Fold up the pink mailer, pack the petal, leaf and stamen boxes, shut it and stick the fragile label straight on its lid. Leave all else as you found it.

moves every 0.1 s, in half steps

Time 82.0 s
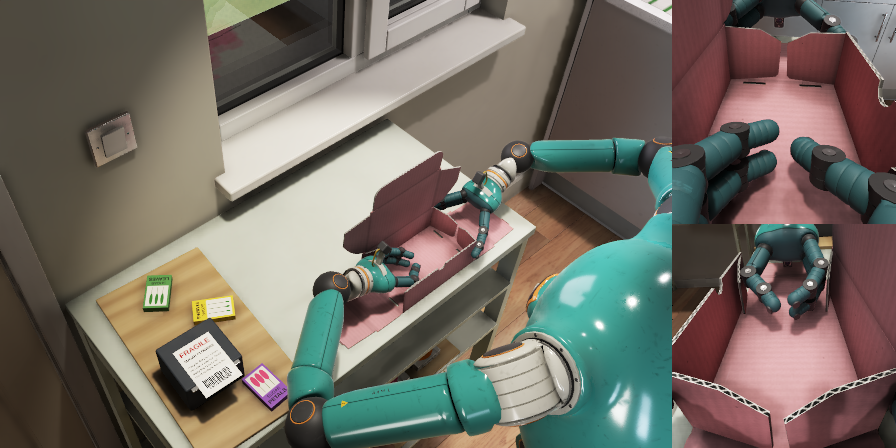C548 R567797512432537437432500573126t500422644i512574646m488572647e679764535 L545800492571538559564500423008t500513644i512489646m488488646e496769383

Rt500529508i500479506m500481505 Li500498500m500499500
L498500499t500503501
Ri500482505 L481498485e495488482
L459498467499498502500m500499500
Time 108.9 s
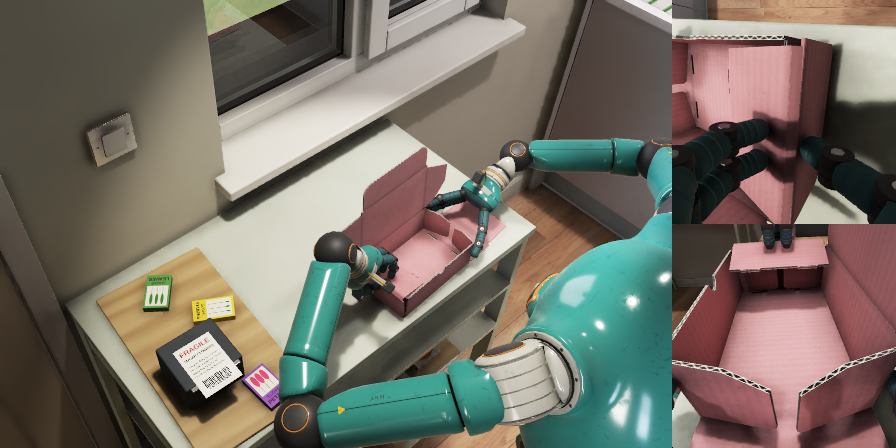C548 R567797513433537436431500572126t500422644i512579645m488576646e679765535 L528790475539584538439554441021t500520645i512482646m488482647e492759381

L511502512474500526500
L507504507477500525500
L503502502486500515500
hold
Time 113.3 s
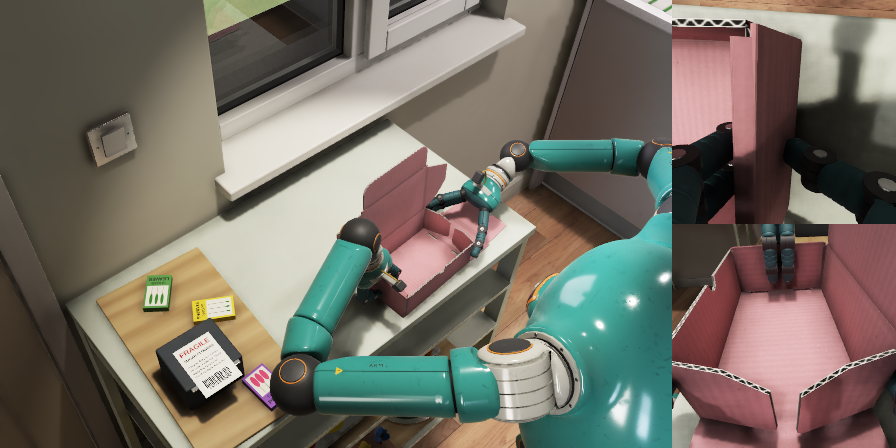C548 R567797513433537436431500573126t500421644i512579644m488576646e679765535 L529801476521596520432530433002t500507641i512487645m488487645e490752392

L505500515484506518500
L506498520483508520500
L506498520483508520500
L506500516483504522500
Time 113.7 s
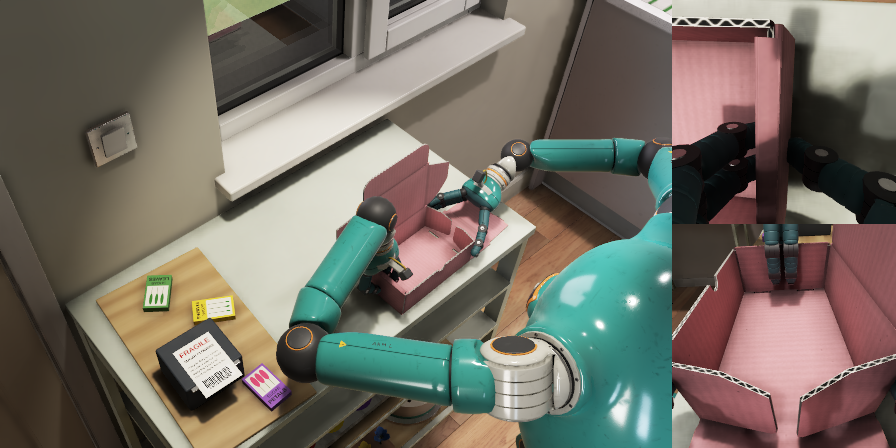C548 R567798513432538437432500573126t500421644i512580644m488577645e679764535 L529801479507600506425509434003t500508642i512488645m488488645e492750406

L509504513483502522500
L508506510482502521500
L506508509482502521500
L506508506489502514500t500476486i500517492m500517492
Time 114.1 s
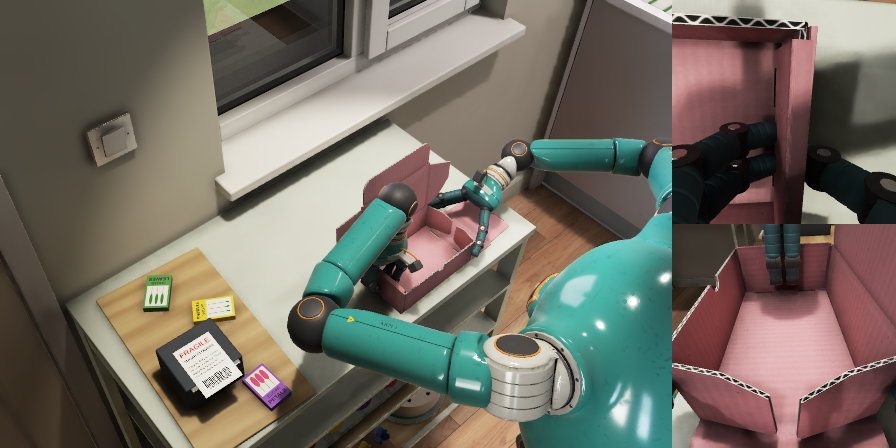C548 R568798513432538437432500573126t500421644i512581644m488577645e679764535 L529801479491599493425488435003t500510643i512490643m488490643e496748418

hold
L503506502500500500500
hold
Lt500477487i500514494m500513494
L502506501499500502500t500482491i500509497m500509497
L502506501496498502500t500488495i500505499m500504499
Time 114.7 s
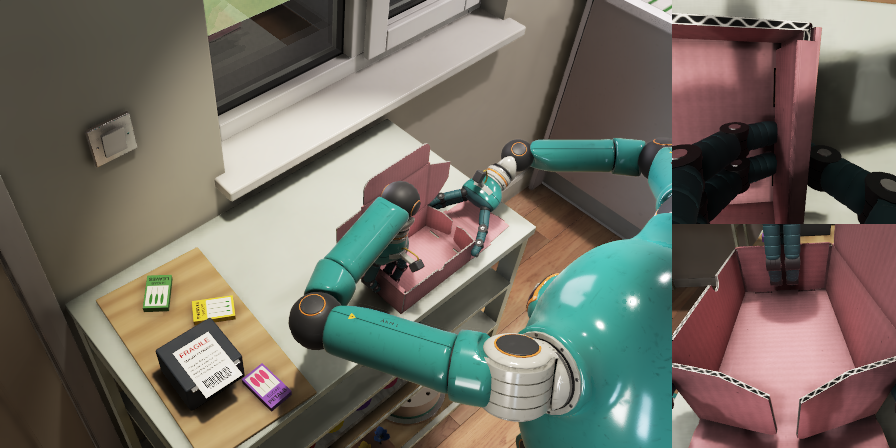C548 R567798513432537437432500573126t500421644i512581644m488577645e679764535 L529801479490599492425487435003t500510643i512490644m488490644e497748419

L501506498496498502500t500492497i500502500m500502500e502492508
L499506497496498502500t500494497i500500501m500500501e500486504
Lt500495498i500499500m500499500e500492504
Lt500496499i500499501m500499501
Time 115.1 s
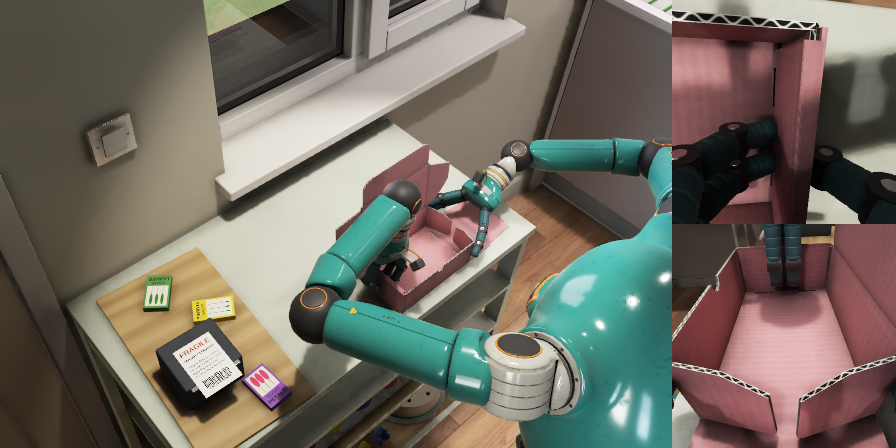C548 R567798513432537437432500573126t500421644i512580644m488577645e679765535 L529801479489599490426484434006t500512644i512489645m488489645e497745421

Lt500497499i500498501m500498501
Lt500498499
L500500500t500496499i500501500m500501500
Li500501500m500501500
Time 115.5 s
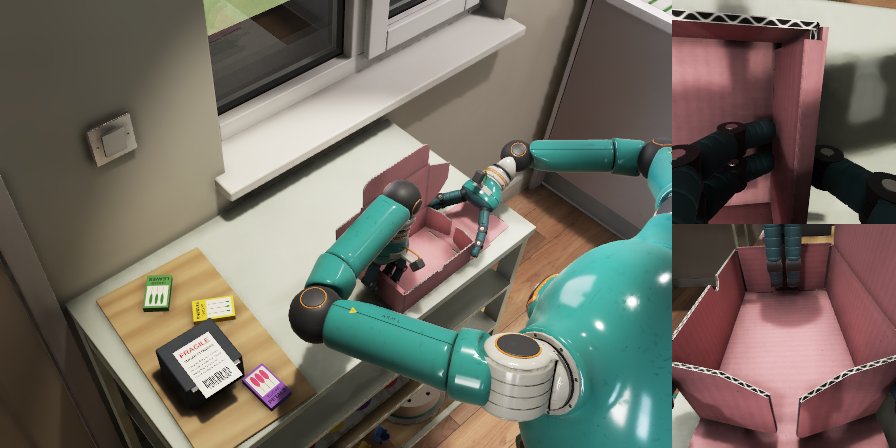C548 R567798513432537437432500573126t500421644i512580644m488577645e679765535 L529801479489599489426484434008t500512644i512487645m488487646e497745421

hold
Lt500495499
L500500500
Li500502500
Lt500495498m500502499
Lm500503499
hold
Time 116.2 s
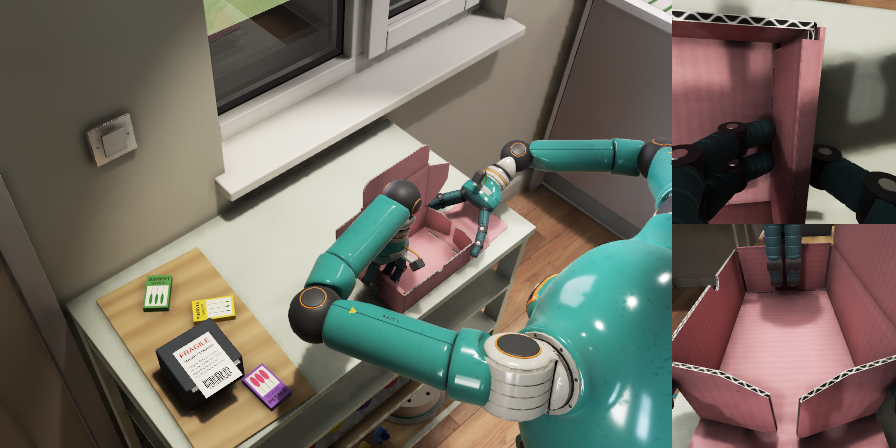C548 R567798513432537437432500573126t500421644i512580644m488577645e679765535 L529801479489599489426484434007t500511645i512487646m488487646e497745420

Lt500498499i500501500m500501500
Lt500501500i500499500m500499500
Lt500502500i500498500m500498500
Lt500503500i500496500m500496500
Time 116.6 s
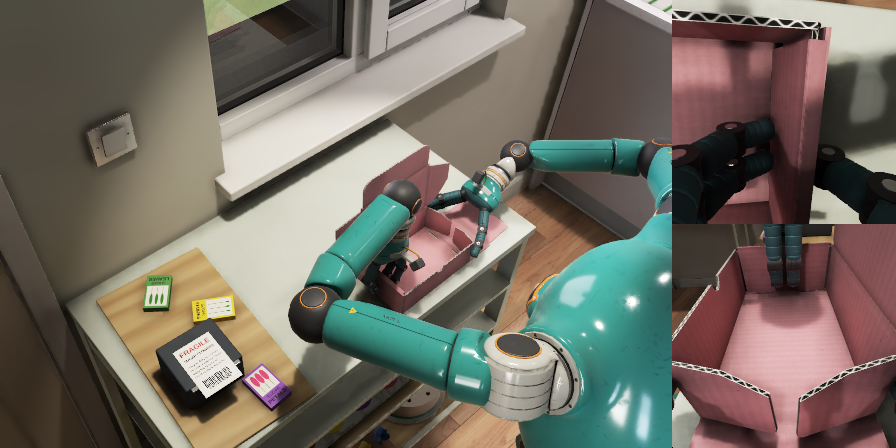C548 R567798513432537437432500573126t500422644i512580644m488577645e679765535 L529801479489599489426484434011t500514645i512486646m488486646e497745421

Lt500503500i500495500m500495500
Lt500510500i500490500m500490500
Lt500516500i500485500m500484500
Lt500513500i500485500m500484500
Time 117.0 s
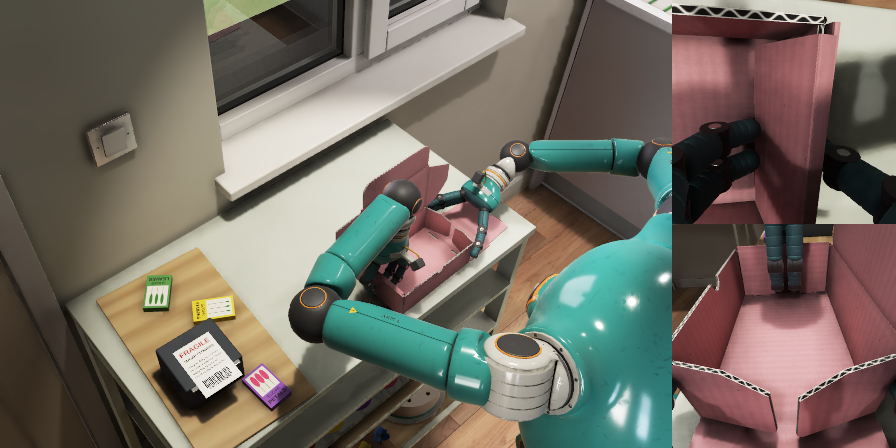C548 R567798513433537436431500573126t500422644i512580644m488577646e679765535 L529801479489599489426485434035t500526645i512474646m488474646e497745421

Lt500506500i500487500m500491501
Lm500499501
Lm500504500
Li500505500m500505500
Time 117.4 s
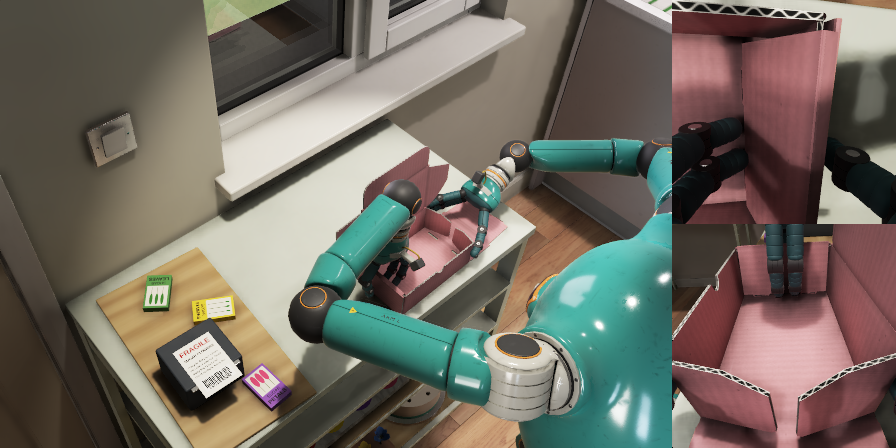C548 R567798513433537436431500573126t500422644i512580644m488577646e679765535 L529801479489599489426485434046t500530645i512464646m488469647e497745421

Li500507500m500505500
hold
Lm500504500
hold
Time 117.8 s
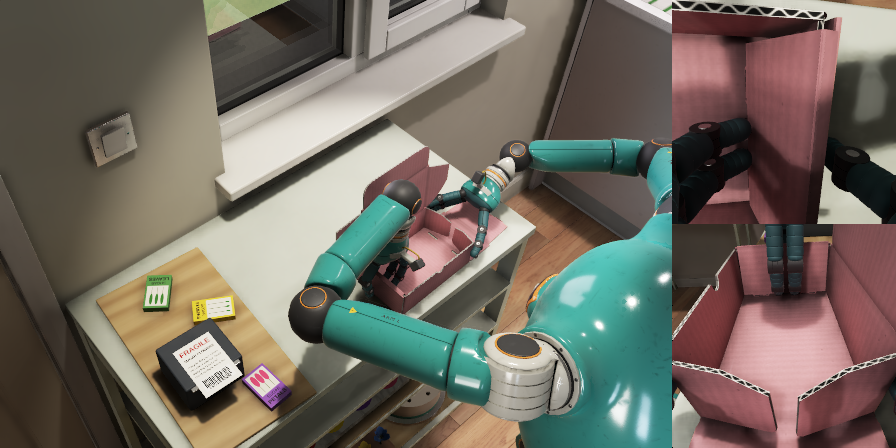C548 R567798513433537436431500573126t500422644i512580644m488577646e679765535 L529801479489599489426484434041t500530645i512471646m488471647e497745421

hold
L503504507501498498500t500495500i500504500m500501499
L507508514504498498500
L508506517504498498500t500495500i500504500
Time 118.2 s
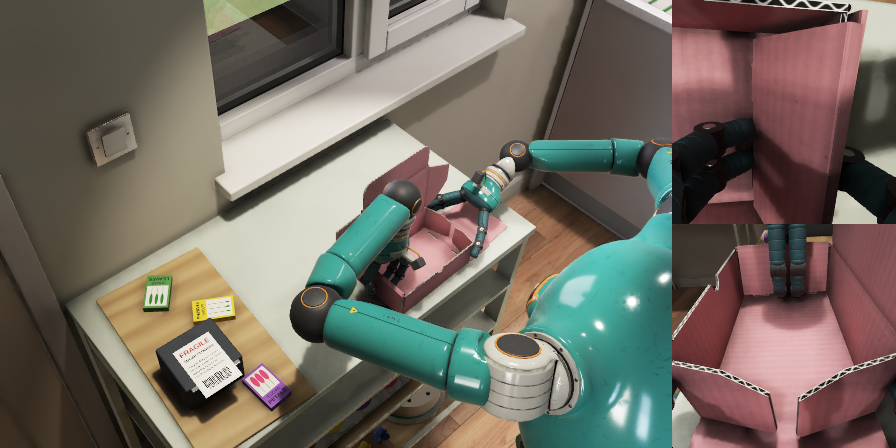C548 R567798513433537436431500573126t500422644i512580644m488577646e679765535 L530802481490599491427486433035t500526645i512474646m488472646e497746421

L506502516504498498500t500495500i500499500m500499500
L503500509507498493500t500494499i500503500m500504500
L499502502512500489500t500480493i500512497m500514497
L497502498513500487500t500469486i500523493m500523493
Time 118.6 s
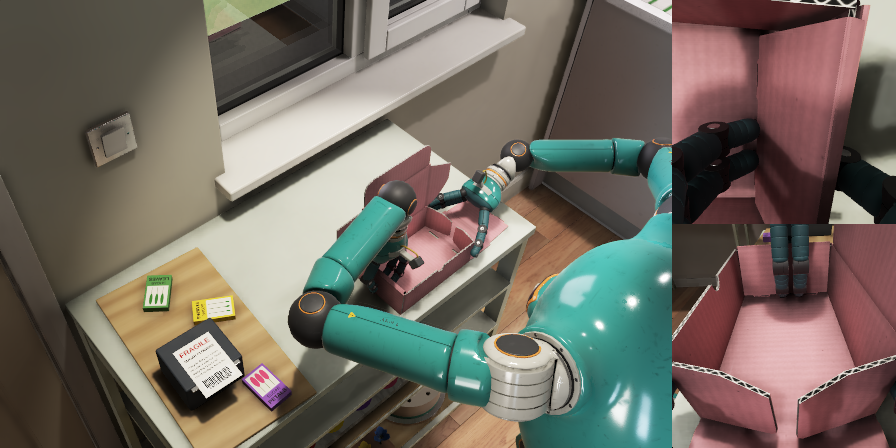C548 R567798513432538437432500573126t500421644i512580644m488577646e679765535 L530802482495600497427494432025t500521645i512479645m488479645e496747419

L499502497512500484500t500468483i500523491m500523491
L503500499512500484500t500470484i500519493m500518493
L505496503514502485500t500475487i500511497m500510497
L503498502514502485500t500476488
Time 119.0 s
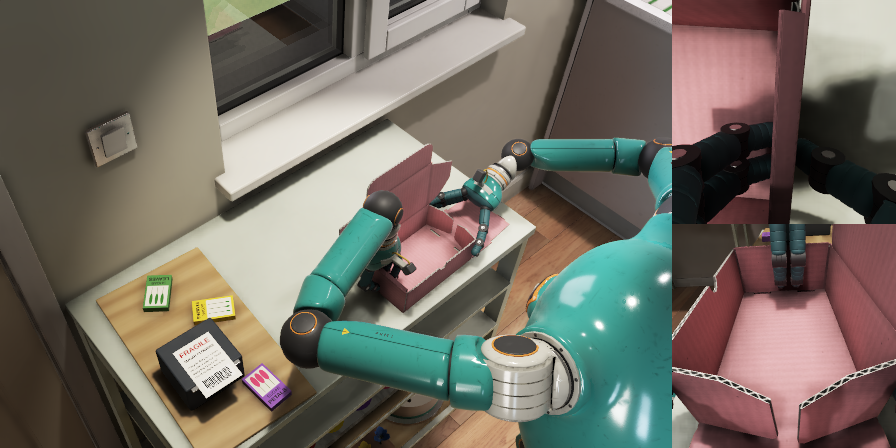C548 R568797514432538437432500573126t500421644i512581644m488578645e679764535 L529803481506600505427508432003t500511641i512491642m488490642e494749411

L503498502514500485500i500511496m500510497
L503498502514500485500i500512495m500511496
L503498502515502484500i500513494m500512495
L503498502514502485500
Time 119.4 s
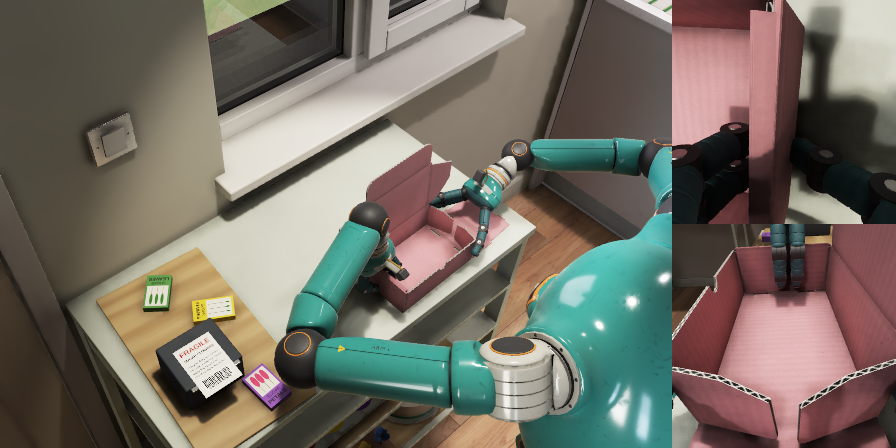C548 R568797514432538437432500573126t500421644i512581644m488578645e679764535 L529803481516598515429522434003t500510641i512490643m488490643e492751403

L503498502514500485500t500478488m500513494
L504500500514500485500
R499500494 L503500499514502485500i500514493
R516500508501498498500 L503498502
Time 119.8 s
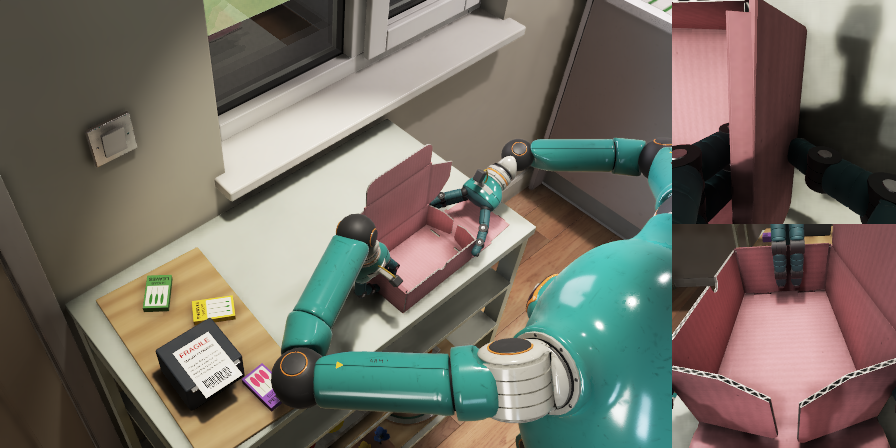C548 R568797514432538437432500573126t500421644i512580644m488578645e680764535 L528803481525594524431534436003t500509641i512489644m488488644e491753396

R534502524502500497500
R546504536502502497500 L502500501501500498500t500479489i500521491m500520491
R546504536502502497500i500497501m500499500
R529502521t500498498i500500499m500503498 L498500499
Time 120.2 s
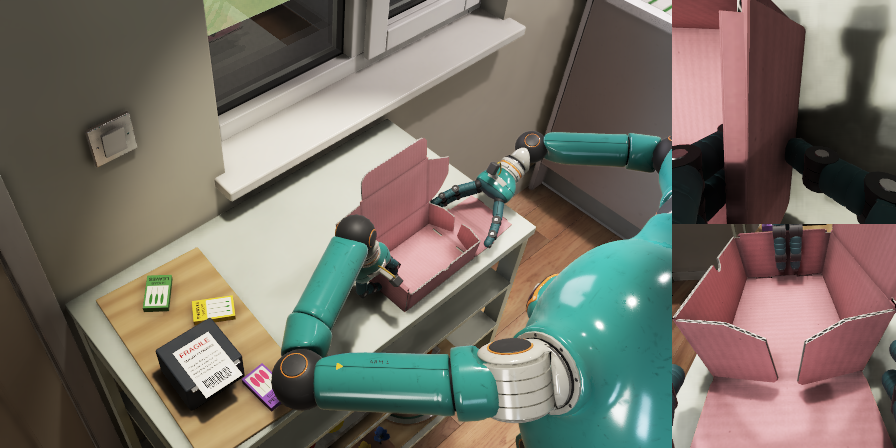C548 R577798521432540438433500574126t500424645i512576646m488575646e686762534 L529802481526593524431536437003t500508642i512488645m488487645e491753395

Rt500496497i500503498m500505497
Li500521489m500521490
Rt500497499
hold
hold
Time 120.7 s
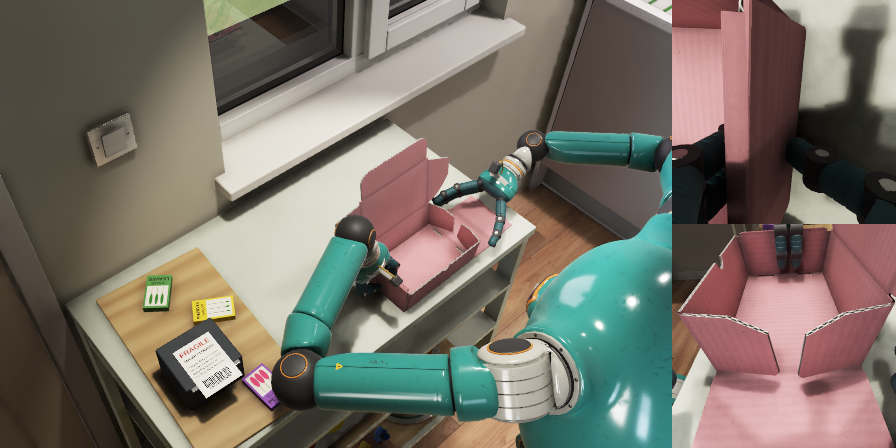C548 R578798521432540438433500574126t500419642i512579644m488579644e687761534 L529802481526593524431536437003t500508642i512488645m488488645e491753395

R515474488514496500500t500504502i500498501m500498501 L501498503499500502500
R528450478529492500500t500514503i500489503m500489503 L501496503497500505500t500484492i500517491m500516492
R517442478533488500500t500515503i500488503m500487503e520430510 L501496503497502505500t500490496i500512494m500511495
R497446479531484503500t500509501m500490502e496446514 L501498503496502502500t500495499i500508496m500507497
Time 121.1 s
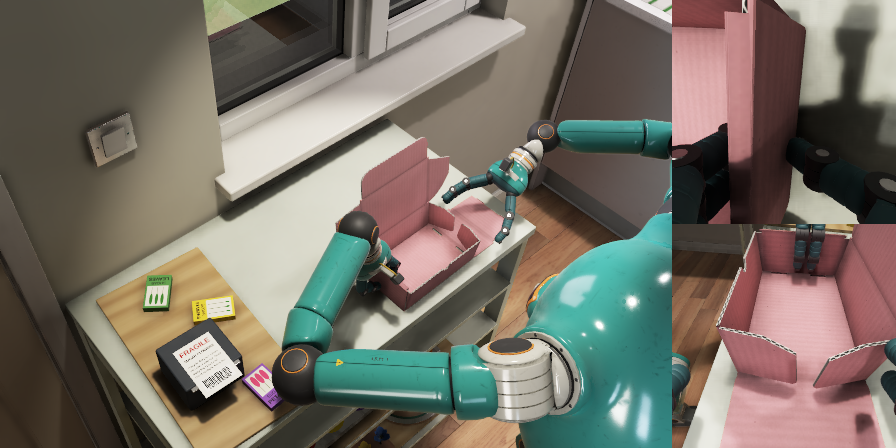C548 R581790517436551443429487569123t500431645i512571646m488571646e691751535 L529802481524595522430532436004t500509642i512488645m488488645e491752397

R484450480531482503500t500501500i500494500m500494500 L500498504496502502500t500497500i500506498m500505498
R481456481531482503500t500499500i500495500m500495500 L500498504497502505500t500498500i500505498m500504498
R480466483530480505500t500501500i500496500 L501496503498500503500t500499500i500504498m500503499
R480476483527480506500 Lt500500501i500503498m500502499
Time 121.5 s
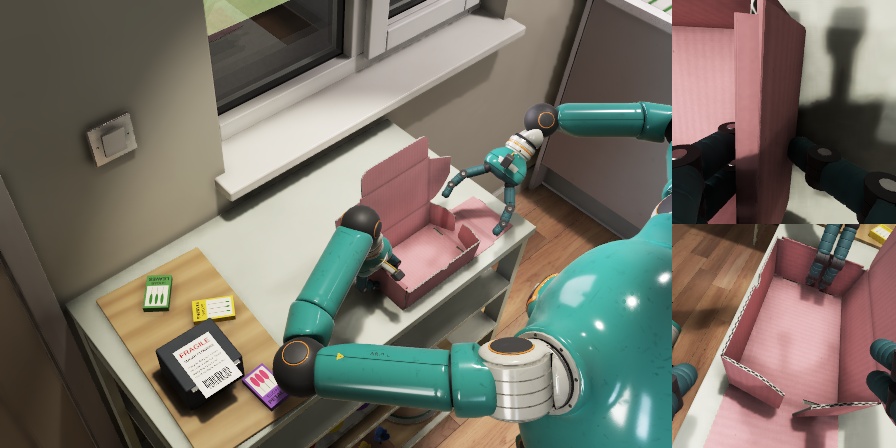C548 R578780513441562447421470553114t500433646i512564647m488564646e686744538 L529801482521596519429529436006t500510644i512488645m488487645e491752400

R479482482527478506500t500503500
R478488483527478506500t500502501i500497501m500497501 Lt500499500i500504499m500503499
R479492482526476505500t500502500i500499500m500499500 Lt500498500
R479494482526476505500t500502501i500497501m500498501
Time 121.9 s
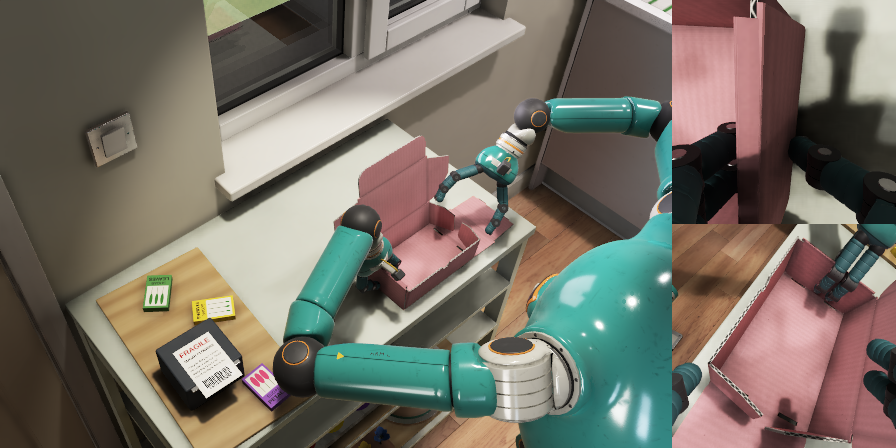C548 R573778509448570451415458531110t500435646i512562647m488562647e678743541 L529801482521596519429529436006t500511644i512487645m488487645e491752400

R476494482526478505500t500501500i500501500m500501500
R475494479526478505500 Li500505498m500504499
R477496480528478504500
R477498480528476504500t500499499
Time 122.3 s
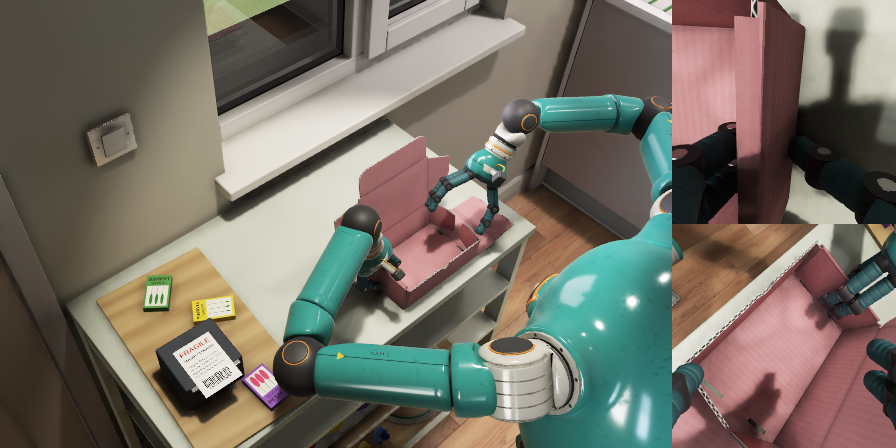C548 R568777505453578458413451507109t500437646i512563647m488562647e668743543 L529801482521596519429529436006t500511645i512487646m488487646e491752400

R477498480526476505500
R478500479526478505500
R477506473527476503500
R471510467525474502500
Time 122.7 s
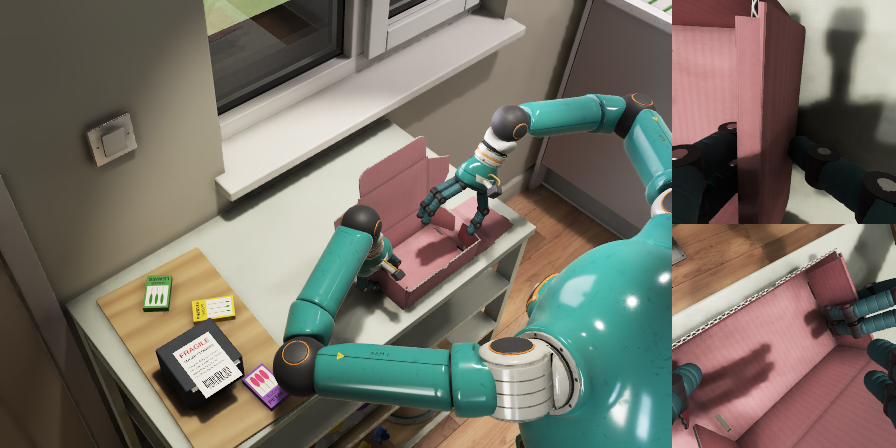C548 R563777500458584466416450480110t500436645i512563647m488563647e657742543 L529801482521596519429529436006t500511645i512488646m488487646e491752400

R468518461523474498500
R467526455522474495500
R466528452524474496500
R468528453524474496500e422494485
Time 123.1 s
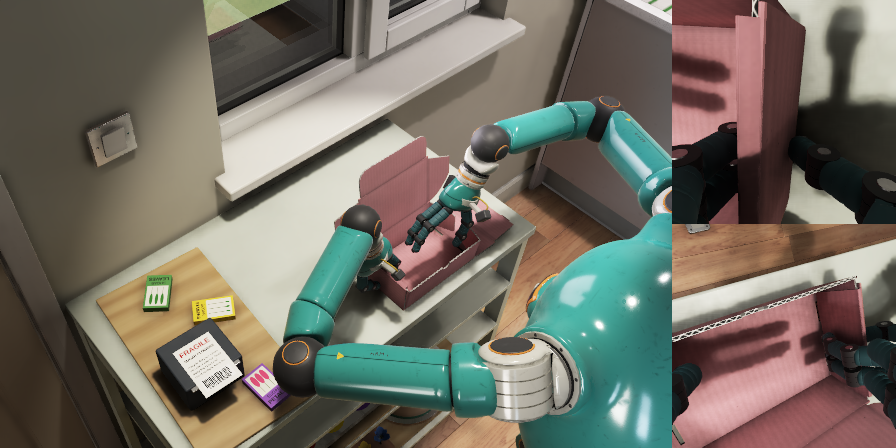C548 R556783491466590474421457455110t500436645i512563647m488563647e640743541 L529801482521596519429529436006t500511645i512488646m488487646e491752400

R468530453522474495500
R471528456521476497500
R482516472513486499500
hold
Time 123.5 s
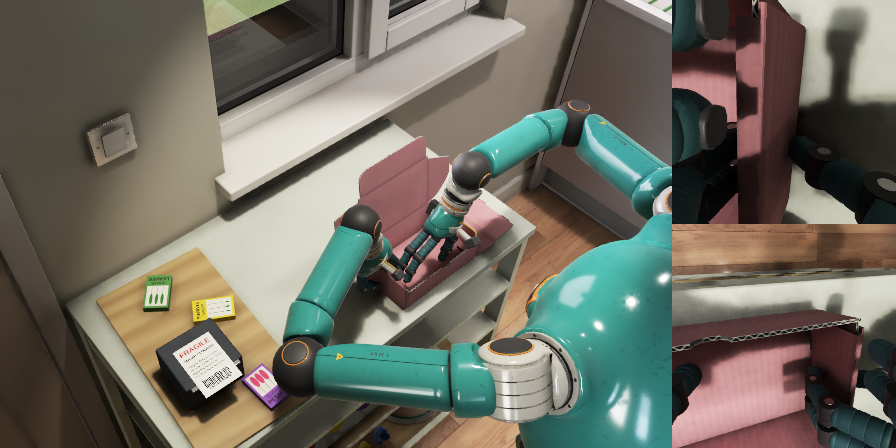C548 R550788483472594482429467437110t500436645i512563647m488563647e626742537 L529801482521596519429529436006t500511645i512488646m488487646e491752400

R502500501500500500500
L500500500
R500502500
R499512502500502500500
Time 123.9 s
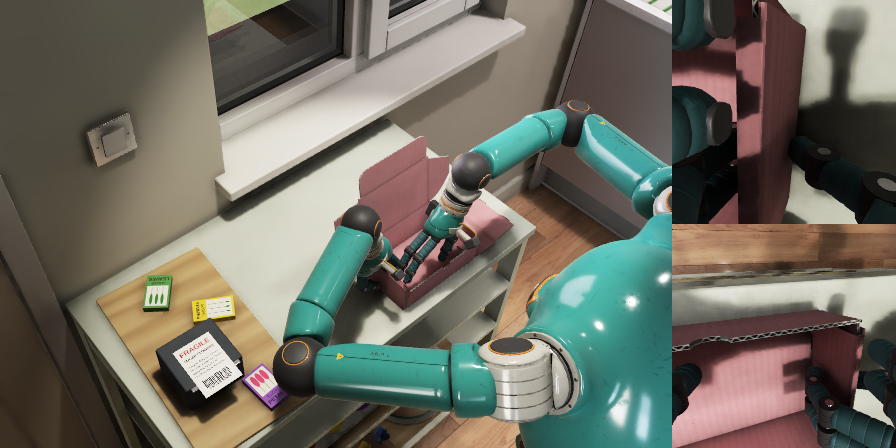C548 R550788483472594482429467437110t500436645i512563647m488563647e626742537 L529801482521596519429529436006t500511645i512488646m488487646e491752400

R500522504500504500500
R501524503
R500520500
R500520500
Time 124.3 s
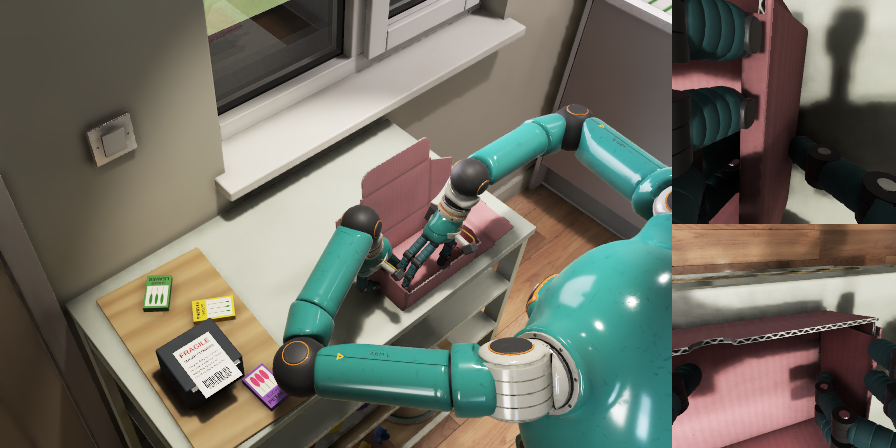C548 R550793483471594483428467438111t500436645i512564647m488563647e627745537 L529802482521596519429529436006t500511645i512488646m488487646e491752400

R502522501i500499500
R502520501
Ri500494501m500496501 Li500502499
Ri500492502m500494501
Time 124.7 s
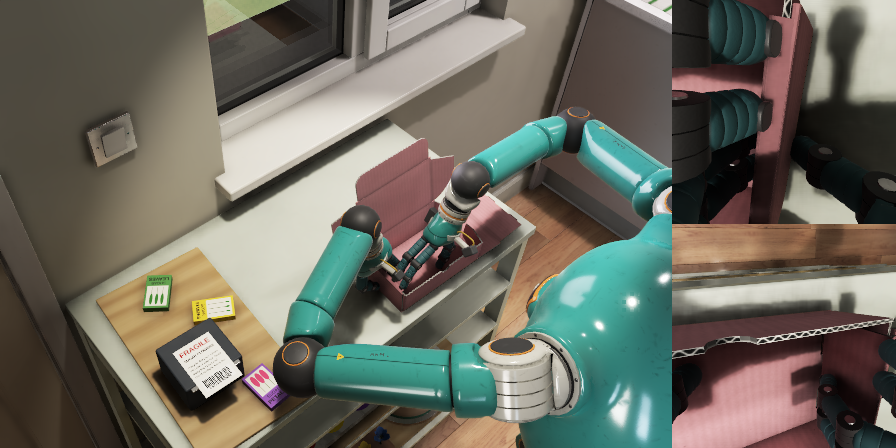C548 R550794483470593481429465439116t500436645i512569645m488568645e628746537 L529801482521596519429529436006t500512645i512489645m488487646e491752400

Ri500490502m500492502
R503510502i500489502m500492502
R508512505i500488502m500491502
R513512509i500488503m500491502
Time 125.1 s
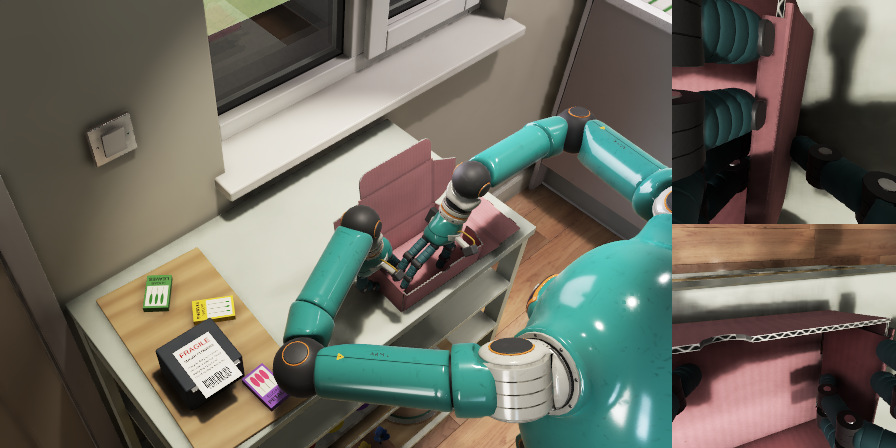C548 R550794483469593481429464439114t500435645i512567645m488566645e629746537 L529801482522596519429529436007t500512645i512489645m488487646e491752400

R515516510i500487503
R513520509i500487503m500490502
R512524508i500485504m500489503
R512528508i500483504m500487503
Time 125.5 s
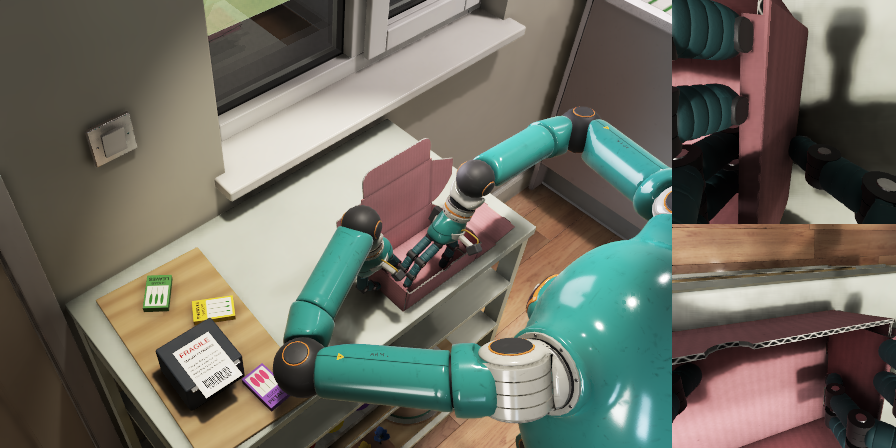C548 R552795484468593480430463439117t500436645i512570644m488569645e632747538 L529802482522596519429529436007t500511645i512488646m488487646e491752400

Ri500481504m500485504
R508524505i500478505m500483504
Ri500476505m500481504
Ri500475505m500479504
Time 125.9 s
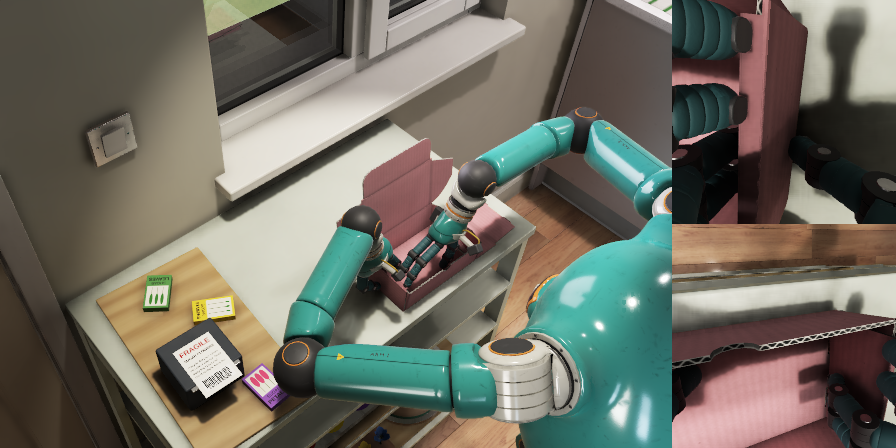C548 R552795485467592480430462440118t500435645i512571644m488570645e633748539 L529802482522596519429529436007t500511645i512487646m488487646e491752400

R508522505509500487500i500473505m500478504
R508524505515500481500i500471505m500476504
R508526505522500474500t500501500i500470505m500475504
Ri500468505m500474504
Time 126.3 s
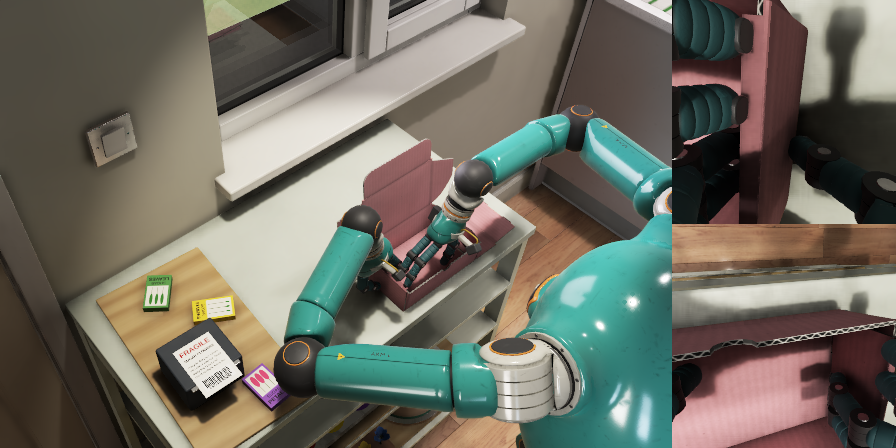C548 R552794485472595484429469438117t500436645i512570644m488569645e629745538 L529802482521596519429529436007t500511645i512487646m488487646e491752400

R508536505513502480500i500467505m500473504
Ri500466505m500473504
Ri500465505m500471504
Ri500464505m500471504
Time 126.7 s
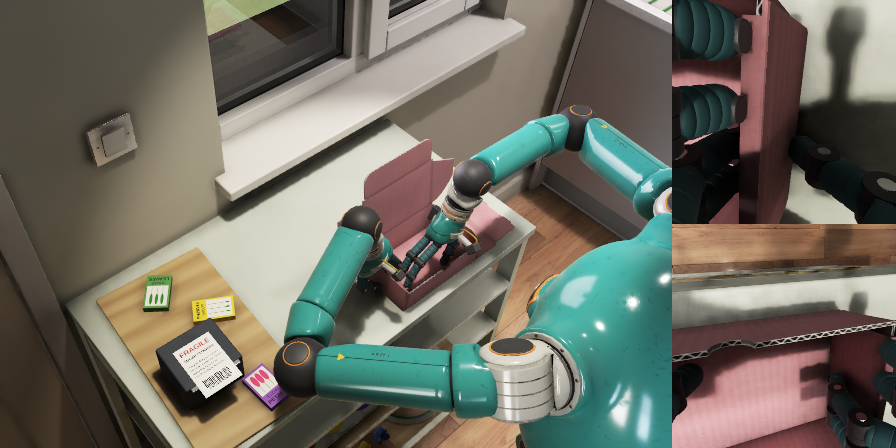C548 R552794485472595484428468438115t500437645i512569645m488568645e629745538 L529802482521596519429529436007t500511645i512487646m488487646e491752400

Ri500463504m500470504
Ri500462504m500470504
R507520504i500462504m500469504 Lt500499500i500502499m500502499
R503496502i500461503 Lt500501500i500499500m500499500
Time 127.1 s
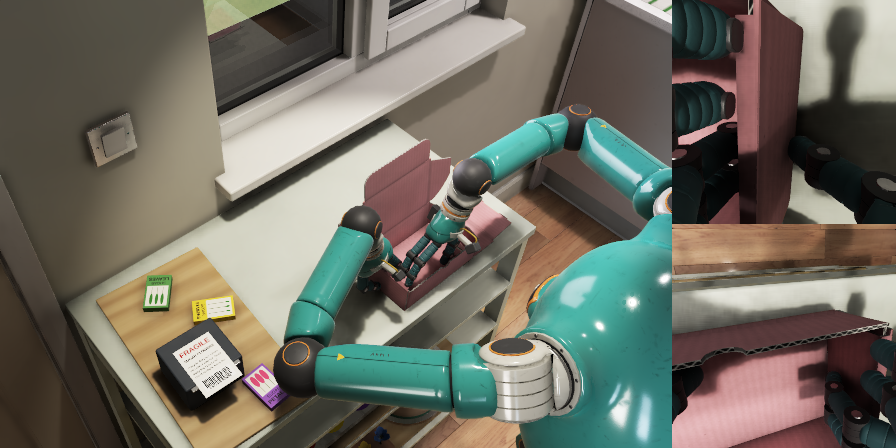C548 R552793485474595484428470438103t500437645i512564647m488550649e628745537 L529802482521596519429529436007t500511645i512486646m488486646e491752400

R506474506512502484500m500481502 Lt500502500i500499500m500498500
R514452516506504490500i500469501m500512499 Lt500504500i500498500m500497500
R519444526497510498500i500507500m500522497 Lt500504500i500497500m500496500
R526458538487520506500i500522500m500518498e560480522 Lt500511500i500491500m500490500
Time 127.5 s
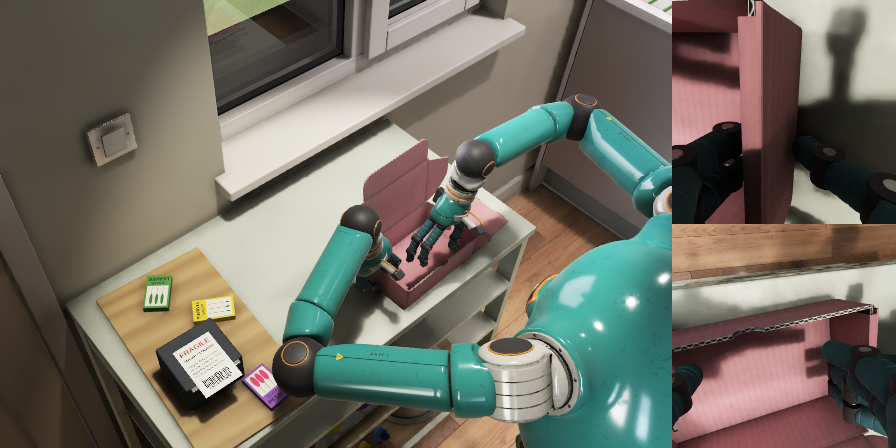C548 R556783489476596485423471443093t500436645i512538649m488555648e629739539 L529801482522596520429529436015t500515645i512483646m488483646e491752400

R529472544480524509500t500499500i500524499m500512498 L502482501501502498500t500514500i500488500m500488500
R529474547477526509500i500518498 L502454501502506497500t500512500m500491500
R533478545477526509500i500512498m500503499 L503436499503504495500m500495500
R534484543477526509500 L507432497505498492500
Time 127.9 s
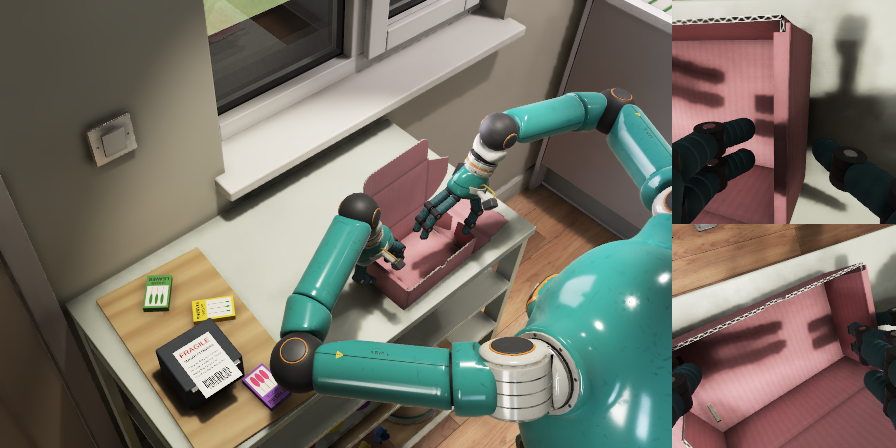C548 R562778499465590475417457465109t500435645i512560648m488563647e647739543 L529790482525594521428533438038t500528645i512473646m488473646e490748400

R533490538477524507500i500504499 L507446497504490486500
R531494534475524503500 L502464497502484482500e494486480
R533500531472526499500t500501500 L500484496500478478500
R535504530473526497500 L502494494498474477500
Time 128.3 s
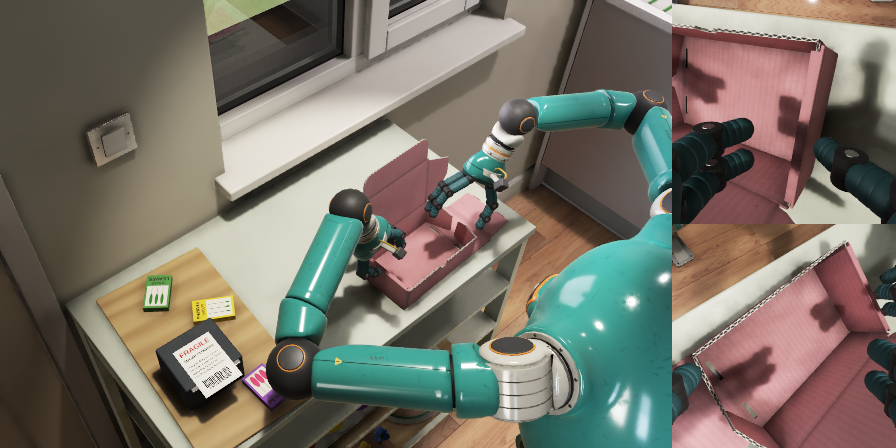C548 R569777506458584465413452491110t500436645i512563647m488563647e664740543 L530783481535590527443543430039t500529645i512472646m488472646e489745395

R537506528475524498500 L503500495498474477500
R535506527475524498500 L502500497498474477500
R535508527475524498500 L502500497496474476500
R537508528472524499500e560488484 L504500498496474476500
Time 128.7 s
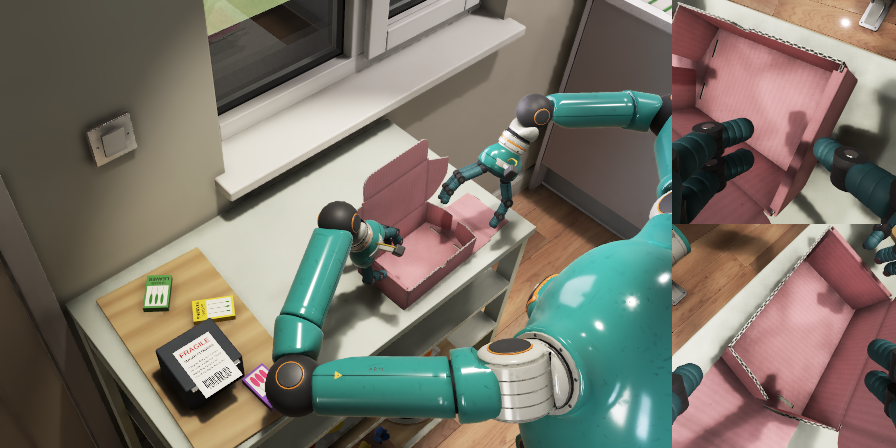C548 R577778512451577458413454517110t500436645i512563647m488563647e678740541 L531783481544583533467550420039t500529645i512472646m488472646e489748390

R537508528472526499500 L505500496497472479500
R537508528475526498500 L505500496497472479500
R539512532473522497500 L504502498496474476500
R542518539472522496500 L503502499497476475500
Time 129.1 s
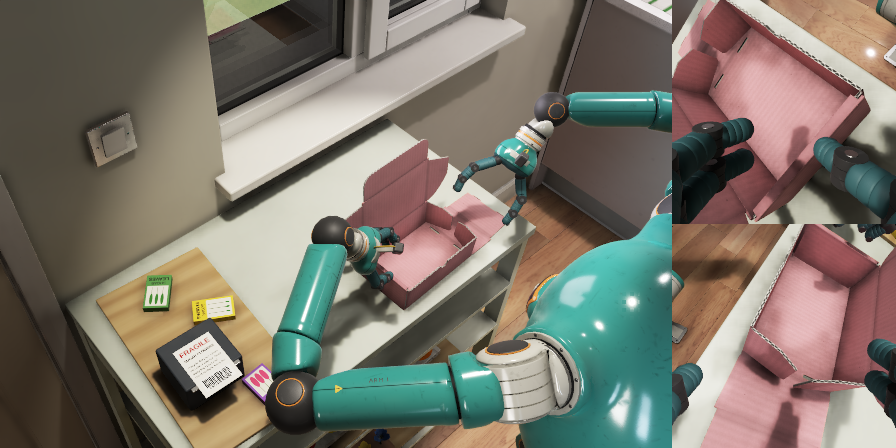C548 R585780519444568453418462542110t500436645i512563647m488563647e691737537 L532782480551576541493551414039t500529645i512472646m488472646e489750384

R543524544473522494500 L503502499497480472500
R545526545473520494500 L503502499496484469500
R546526546471520493500 L500504500496486469500
R546528546471520493500 L502506501496488469500
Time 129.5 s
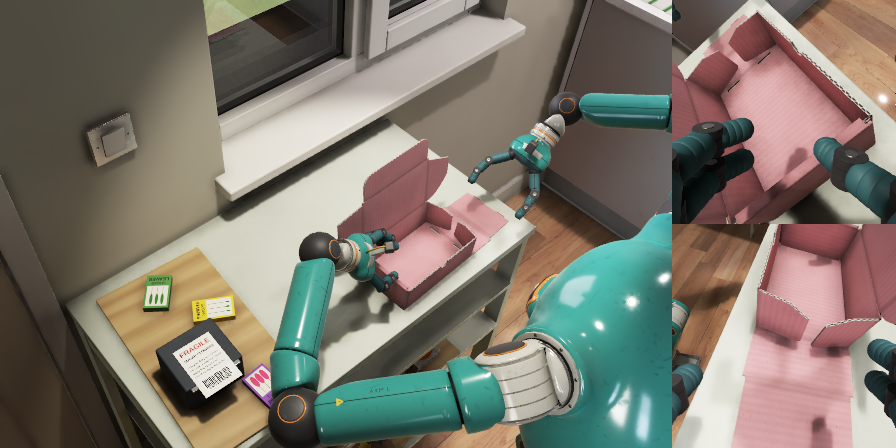C548 R595785529439560448425477562110t500436645i512563647m488563647e699737533 L533783480562564546515548413039t500529645i512472646m488472646e490754379

R545534545471520493500 L502504501497486467500
R540544545471520493500e509516494 L502506501496486466500
R535558549473518494500e498532499 L502506501496488466500
R530572553475514494500e486552503 L502506501496488466500
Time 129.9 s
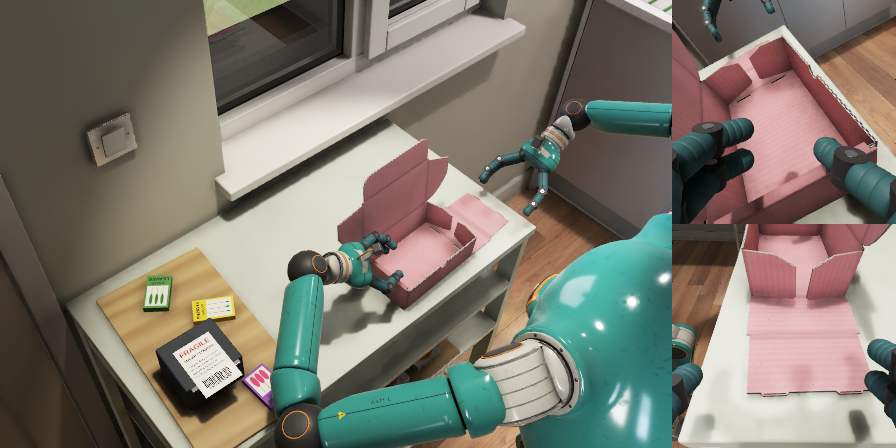C548 R604796540434552445434495575110t500436645i512563647m488563647e701741532 L533784480571548551535539415039t500529645i512472646m488472646e493761376

R519558536482510495500 L502506501496486469500
R507524514 L502504501496486469500
L502506501496486466500
L502504501497486467500
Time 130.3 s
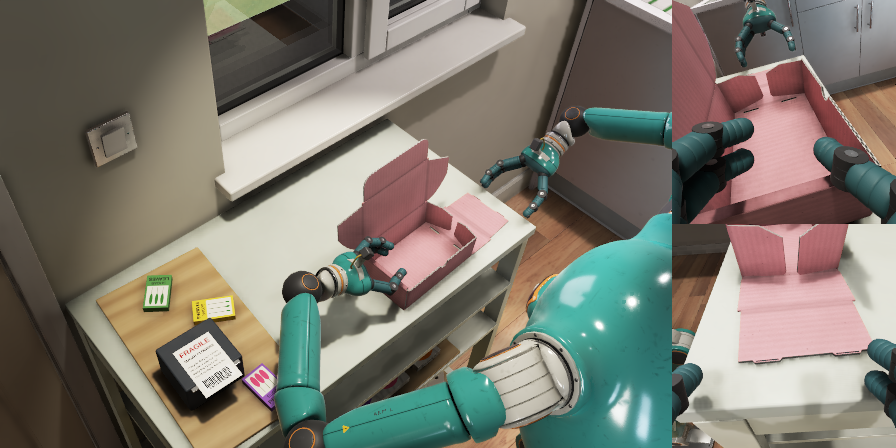C548 R605801543433549445436500577110t500436645i512563647m488563647e699747532 L534784481575531558552525419039t500529645i512472646m488472646e496767372

L503504502497488467500
L501504503496488469500e516526486
L502504501495490478500
hold
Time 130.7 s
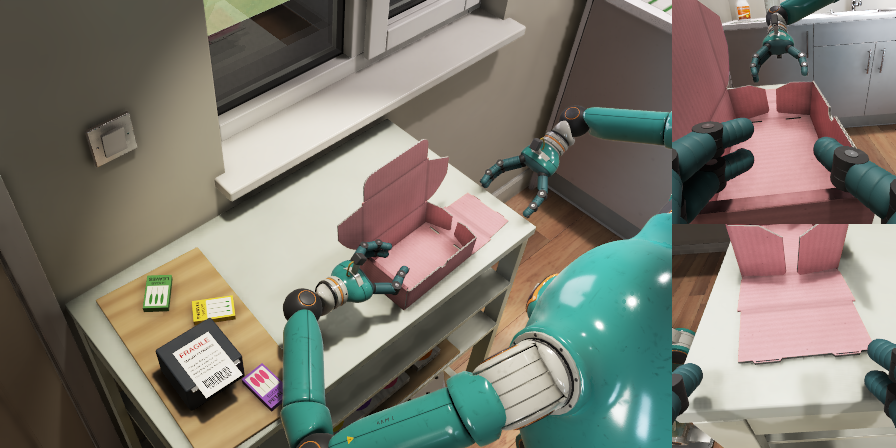C548 R605801543433550445436500577110t500436645i512563647m488563647e699747532 L534785481575518563562512423039t500529645i512472646m488472646e499773370

L500500500501500498500
hold
R499500502t500502500i500499500m500498500 L500500500500500500500
R497500505500498500500t500510500i500490500m500490500 L500506500500496500500
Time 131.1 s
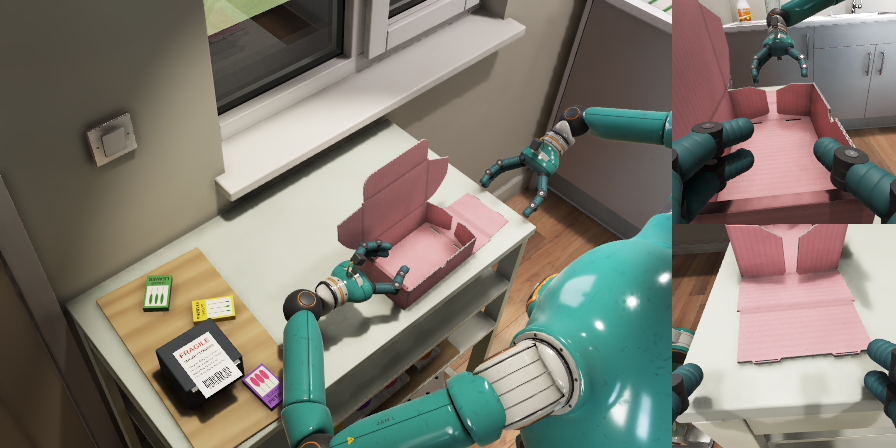C548 R605801544433550445436500577108t500437645i512562647m488562647e699747532 L534785481575517564562512423039t500529645i512472646m488472646e499773370

R491500511500496500500t500512500i500489500m500488500 L498514499500490500500
R487500513500494500500t500510500i500489500m500488500 L499520497500490500500
R486498515t500506500i500489500m500488500 L500520500
R488500516501496498500t500504500i500488500m500488500 L502518501
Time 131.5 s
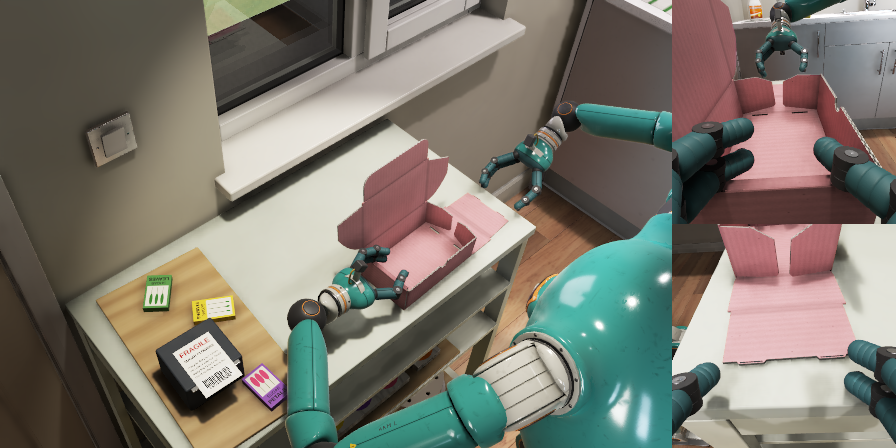C548 R602800547435550442433500575082t500449645i512548647m488547647e695749533 L534788481572517568566512426039t500529645i512472646m488472646e501775367

R489500514501494498500t500505500i500488500m500488500 L500518500
R492500509t500507500i500488500m500488500 L500520500
R495500504t500508500i500488500m500488500 Lt500501501
Rt500509500i500488500m500488500 L493518496
